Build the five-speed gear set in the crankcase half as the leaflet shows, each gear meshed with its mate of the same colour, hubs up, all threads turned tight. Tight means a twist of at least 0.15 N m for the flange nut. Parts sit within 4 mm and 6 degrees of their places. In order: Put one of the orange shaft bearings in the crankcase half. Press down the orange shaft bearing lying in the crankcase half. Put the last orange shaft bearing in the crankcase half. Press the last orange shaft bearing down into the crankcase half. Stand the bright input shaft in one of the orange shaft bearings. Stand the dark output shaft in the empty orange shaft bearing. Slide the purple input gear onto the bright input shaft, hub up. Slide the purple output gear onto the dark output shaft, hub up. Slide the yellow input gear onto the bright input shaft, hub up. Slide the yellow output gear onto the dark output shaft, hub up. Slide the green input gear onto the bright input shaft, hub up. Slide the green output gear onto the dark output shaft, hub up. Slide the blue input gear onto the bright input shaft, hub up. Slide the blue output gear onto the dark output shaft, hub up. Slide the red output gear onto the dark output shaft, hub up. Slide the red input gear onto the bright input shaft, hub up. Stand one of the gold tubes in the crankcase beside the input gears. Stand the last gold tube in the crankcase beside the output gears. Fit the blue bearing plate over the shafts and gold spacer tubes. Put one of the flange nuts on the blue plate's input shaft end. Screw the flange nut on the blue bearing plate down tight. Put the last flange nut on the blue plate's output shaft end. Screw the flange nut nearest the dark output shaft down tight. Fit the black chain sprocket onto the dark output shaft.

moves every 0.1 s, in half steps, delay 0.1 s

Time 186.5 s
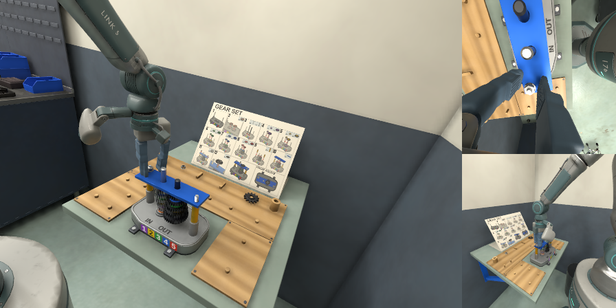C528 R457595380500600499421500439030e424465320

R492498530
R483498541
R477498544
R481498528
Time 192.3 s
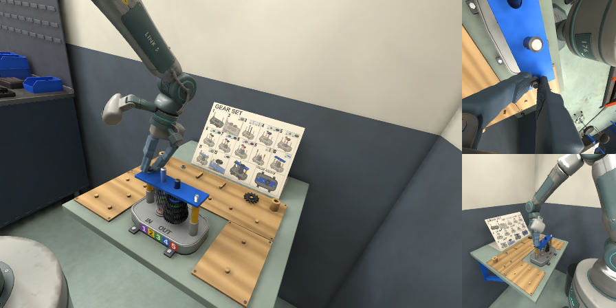C528 R455594384472595484417468454015e434471332

hold
hold
hold
hold
R498498499501498498510
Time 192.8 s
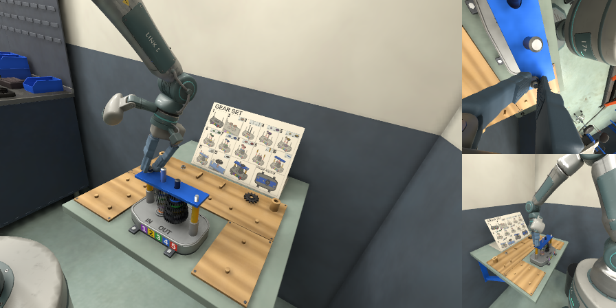C528 R455594384472595484418468454015e434472332

R498498499501498498509
hold
hold
hold
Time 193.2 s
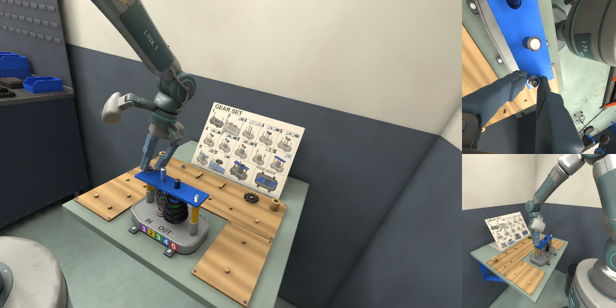C528 R455594384473595484418469453023e434471332

hold
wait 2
R495500496
R494496495
R494472495
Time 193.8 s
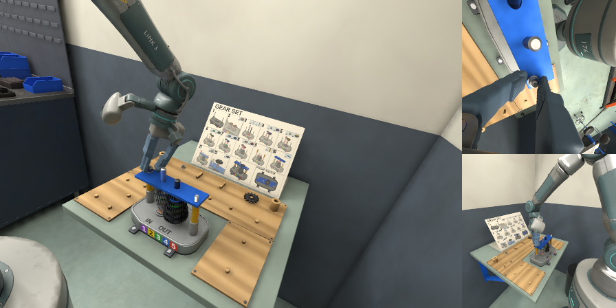C528 R455594384473595484418469453023e434471332

R494448500
R500442518
R504460541500500500497
R512492569500500500497
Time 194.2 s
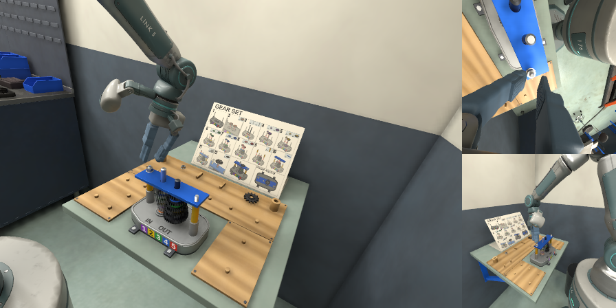C528 R455585386473595484418469453024e431469329

R516520588
R516538597500498500500
R516546594
R514552590
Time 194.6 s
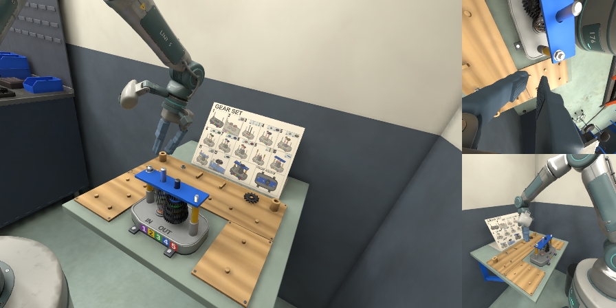C528 R458590404473595483418468452021e436476341

R516556588
R514558587
R514560587
R514560587503500497500
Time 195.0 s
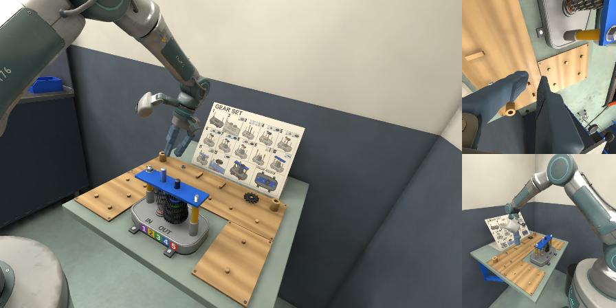C528 R461601422473595483418468452021e442490357

R515562585
R515564583
R514564578
R511558566
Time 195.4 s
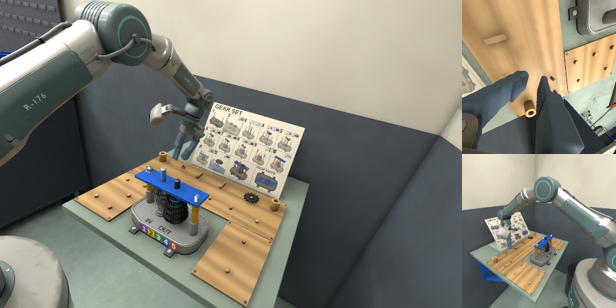C528 R465614440474595483418469452021e446507371

R507546549
R503524524
R499506507
hold
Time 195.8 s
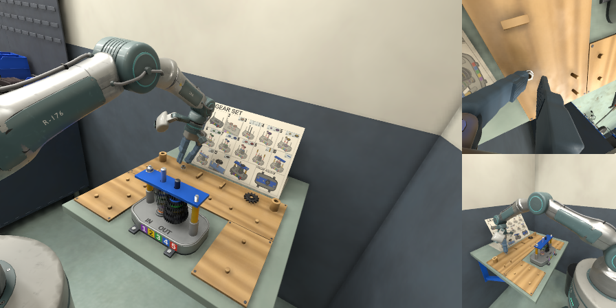C528 R466623448474595483418469452021e448522379

hold
R498498499
hold
R498498499
R500504497
R501514496
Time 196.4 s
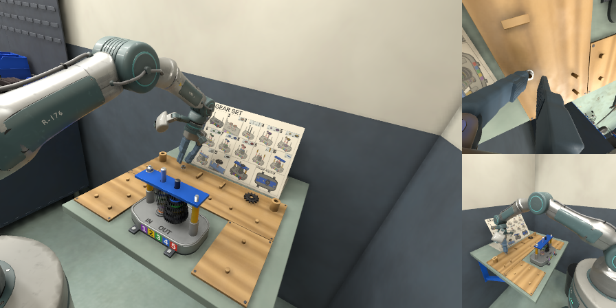C528 R466623448474595484418469452021e448522379

R501524496
R500528497
R498526499
R498520499
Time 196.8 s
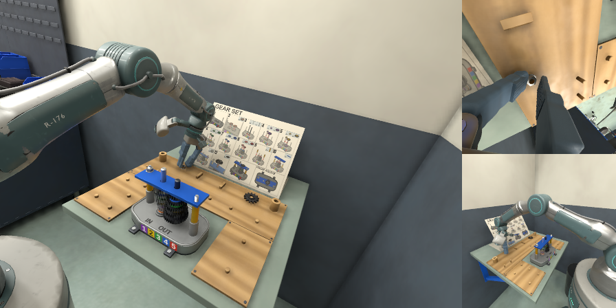C528 R467628448474595483418469452021e448524380

R498510499
R497504497500500500503
R497504497500500500503
R497504497499500502488
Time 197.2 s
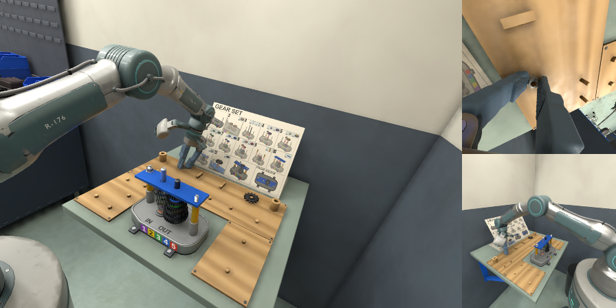C528 R467629448474595484418470452021e449526380

hold
hold
hold
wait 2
R497474495
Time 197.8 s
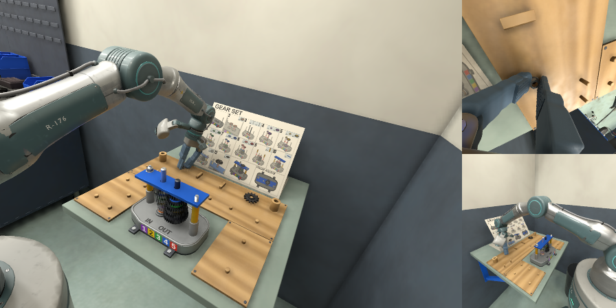C528 R467630448473595483418469452015e449527381

R501444487
R506416468501502498500
R512412447500504500500
R517418429500506500500
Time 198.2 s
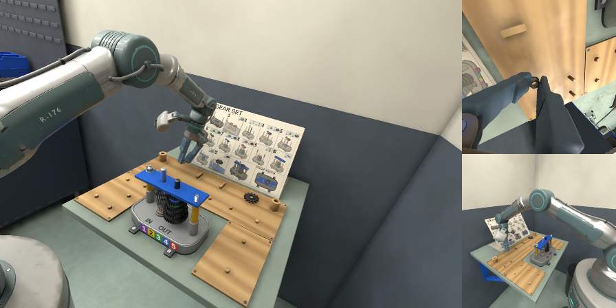C528 R468619444474595484418469452015e448519377

R522426421499506502500
R523436414499506502500
R523440411499506502500
R522446408497508500500
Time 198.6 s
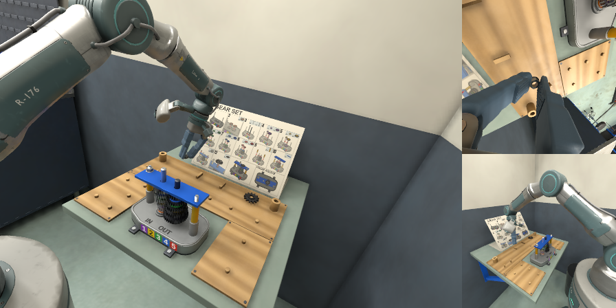C528 R473605429472595486416469456015e449501365

R525448405497508500500
R526454403497508500500
R526458403499508502500
R528462402499508502500
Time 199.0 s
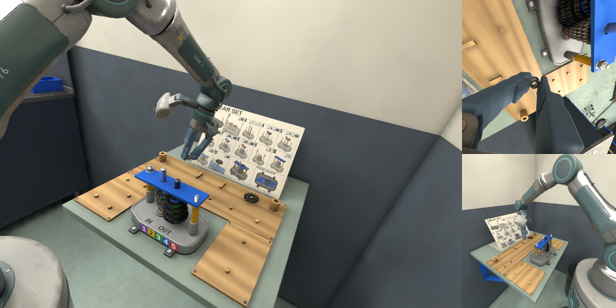C528 R478595410471595487413468461015e449488351

R529464400497508500500
R527466399497508500500
R527470399497508500500
R527476399500508500500
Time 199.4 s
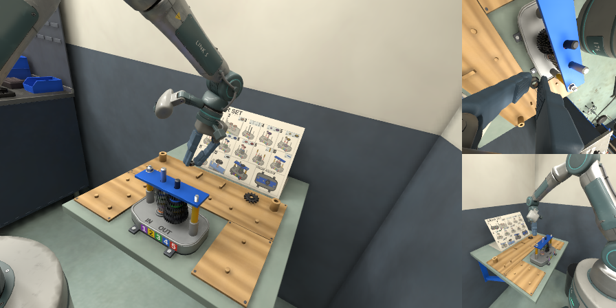C528 R484589390470595489412468466015e448479338

R529482398500508500500
R529488398497508500500
R527494399497508500500
R524502415497506500500
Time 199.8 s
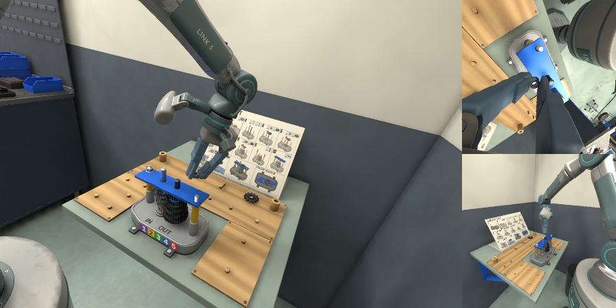C528 R490586369469595491410467472015e448474326

R518506434498504499500
R509504463
hold
hold
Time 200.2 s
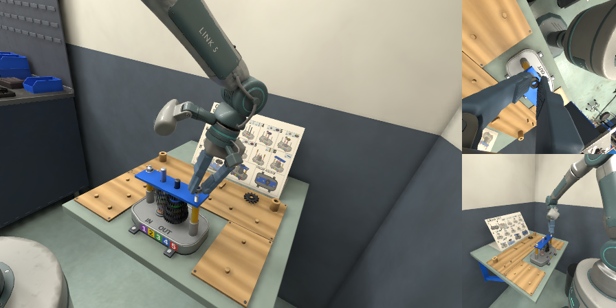C528 R493587358469595491409467474015e448472320

hold
hold
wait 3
R497508497
R497518497499500502500
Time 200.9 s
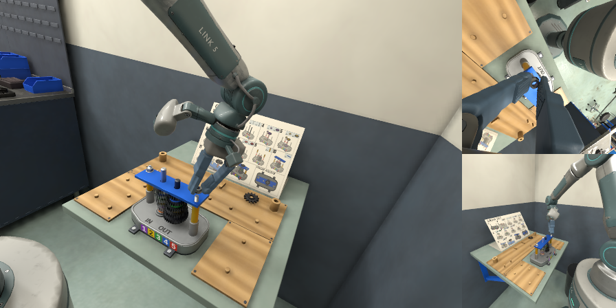C528 R493587358469595491409467474015e448472320

R497520497
R498516499
R497514497
R498516499
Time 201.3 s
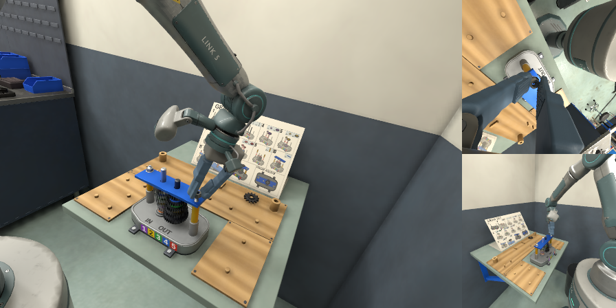C528 R493590358468594490409466474015e450473321

hold
R498500499
hold
hold
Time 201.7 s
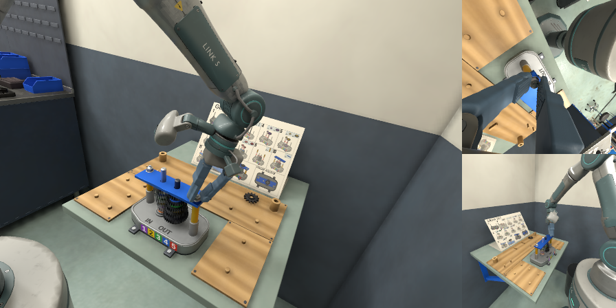C528 R493593358468594490409466474015e451474322

R500496497501500498510
R500496497501500498509
hold
hold
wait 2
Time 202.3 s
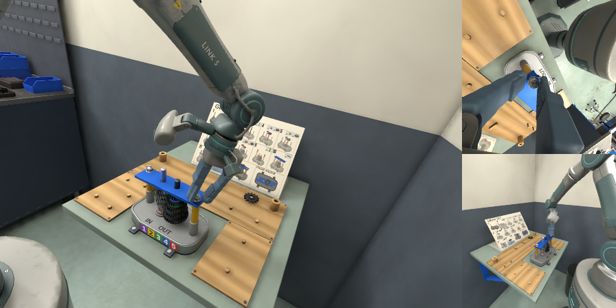C528 R493593358468594490409466474024e451474322

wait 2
R497496497
R494496498500500497503
R495496493503500487503
R496498489507500477506
R498500485511500470500
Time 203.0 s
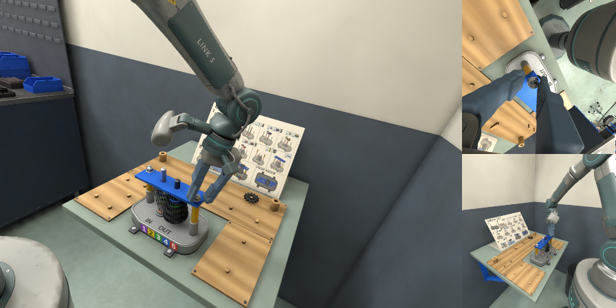C528 R493593357473596491408472474030e449472321

R499504486509500468500
R502508489508500470500
R502508491508500473500
R510504495506500481500
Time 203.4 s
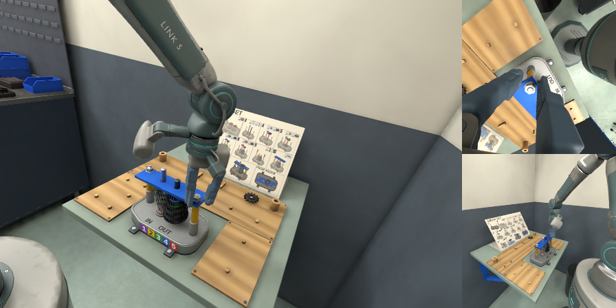C528 R493594355494600498404494473030e440467315

R516500500
R511498515
R506498529
R501498544
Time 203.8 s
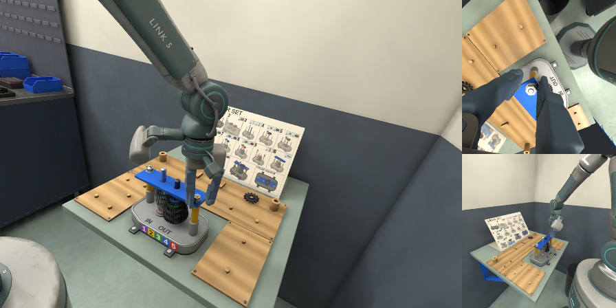C528 R493595356499600499404499472030e438467314

R497498548
R495498533
R493498508
R502498470
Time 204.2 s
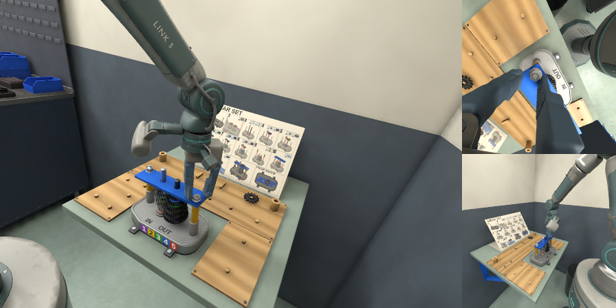C528 R491595362500600499404499473030e438467317

R510498443
R519498451
R520498483
R511498515
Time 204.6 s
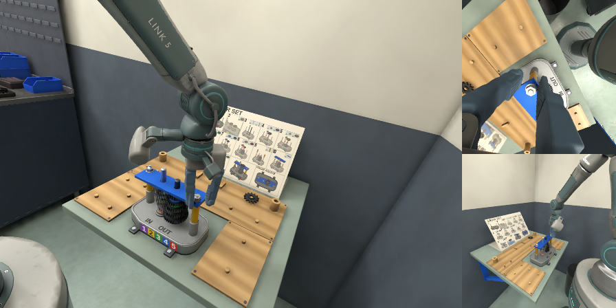C528 R494595354499600500404499473030e437466313

R505498534
R502498547
R499498550
R494498534
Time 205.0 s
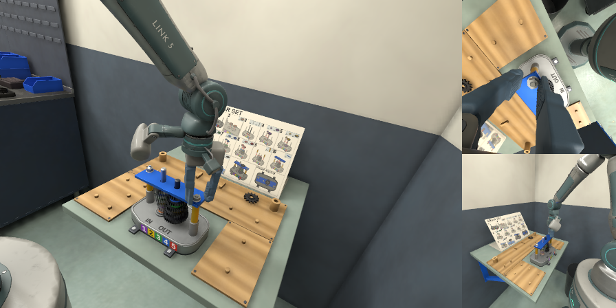C528 R492595359499600498404498472030e438467316

R492498509
R501498472
R510498443
R518498452
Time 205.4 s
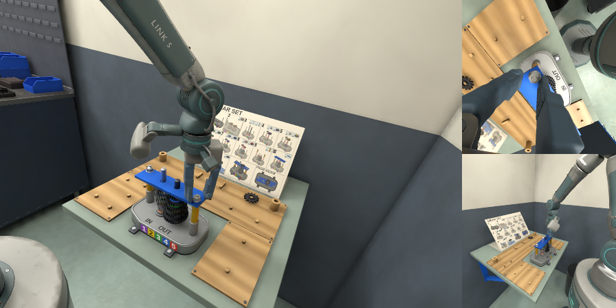C528 R492595359500600499404500473030e437467316

R520498483
R510498516
R505498534
R500498548
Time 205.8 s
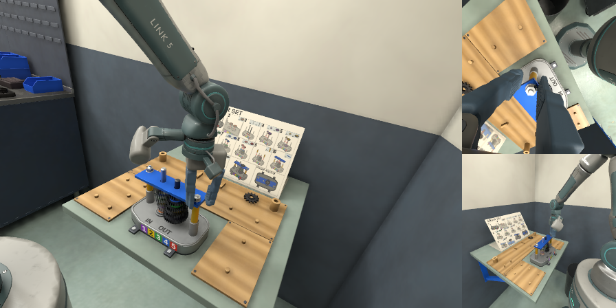C528 R493595355499600499404498472030e438467314

R498498551
R495498533
R492498509
R501498472
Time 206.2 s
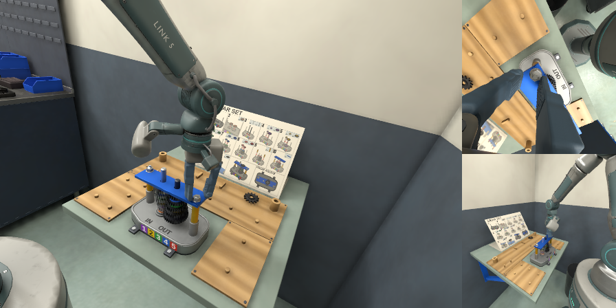C528 R492595362499600499404499473030e438467317

R511498445
R518498452
R520498483
R510498516
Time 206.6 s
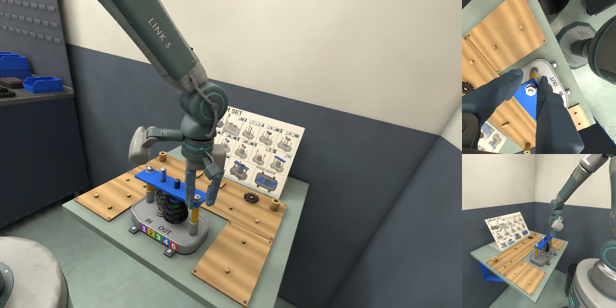C528 R494595354499600500404499473030e437466313

R505498534
R500498548
R498498551
R494498537
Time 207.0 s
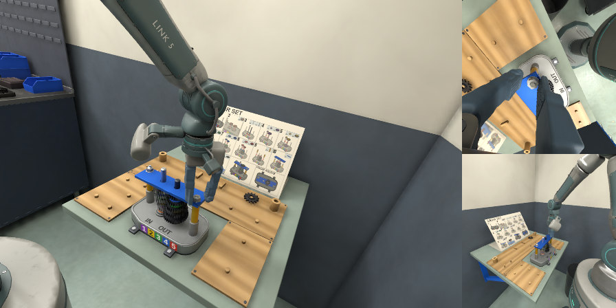C528 R492595359499600498404498472030e438467316

R491498511
R501498472
R509498444
R518498452
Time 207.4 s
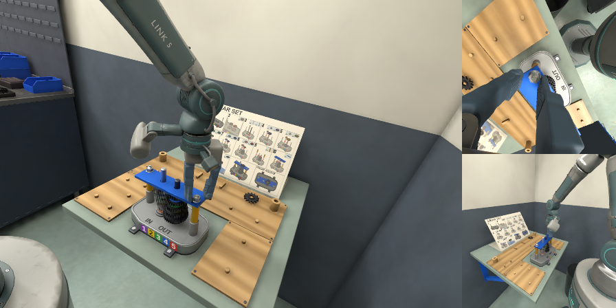C528 R492595359500600499404500473030e437467316

R522498484
R510498516
R505498534
R500498548
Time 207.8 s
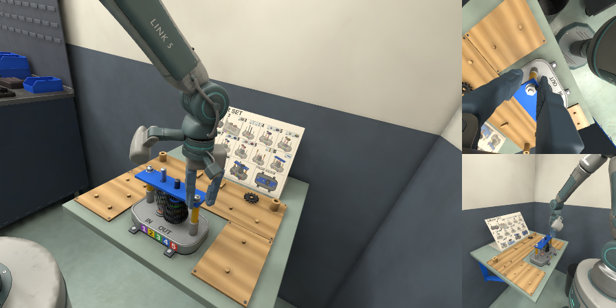C528 R493595355499600499404498472030e438467314

R498498551
R492498536
R492498512
R501498472
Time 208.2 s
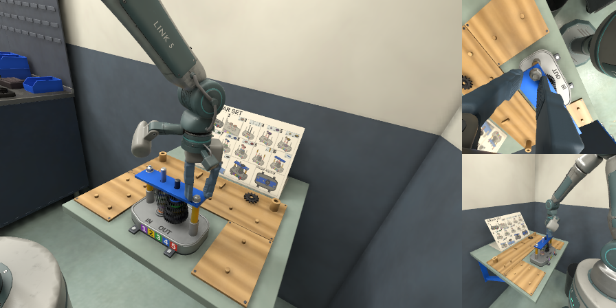C528 R492595362499600499404499473030e438467317

R511498445
R518498452
R522498484
R510498516
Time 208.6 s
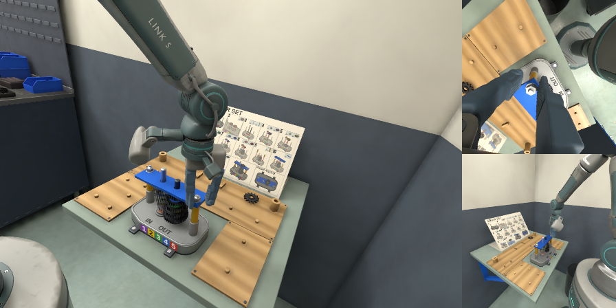C528 R494595354499600500404499473030e437466313

R505498534
R500498548
R498498551
R494498537
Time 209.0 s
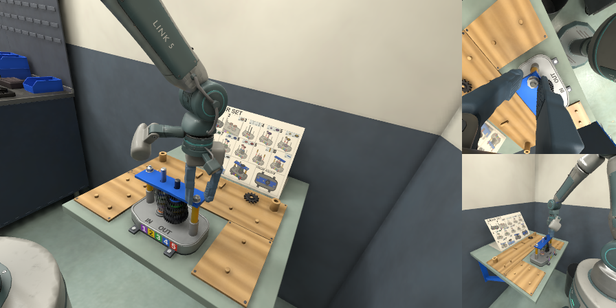C528 R492595359498600498404498472030e438467316

R492498509
R501498472
R509498444
R510498450
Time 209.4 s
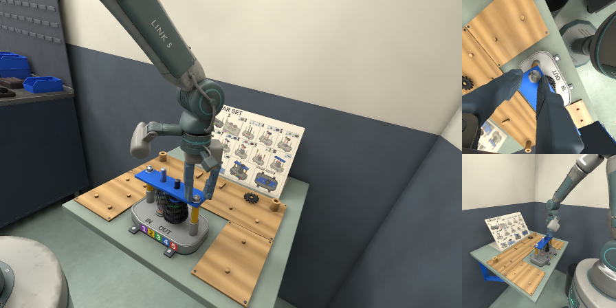C528 R492595359500600499404500473030e437467316

hold
hold
R496498502
hold
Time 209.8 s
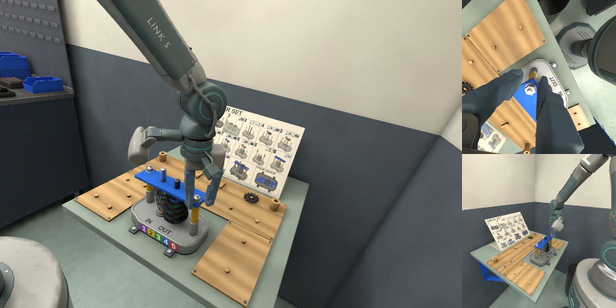C528 R493595355500600499404500473030e436466313

hold
hold
R507498501
R516498506
R510498516
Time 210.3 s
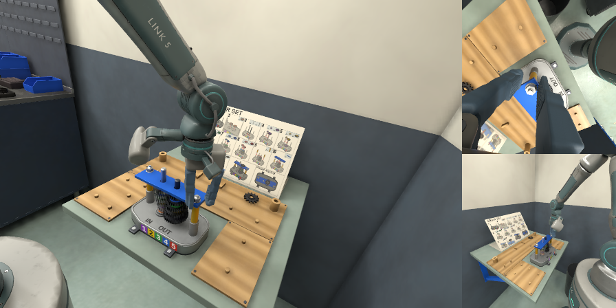C528 R494595355499600499404499473030e437466313

R505498531
R500498545
R499498550
R495498533
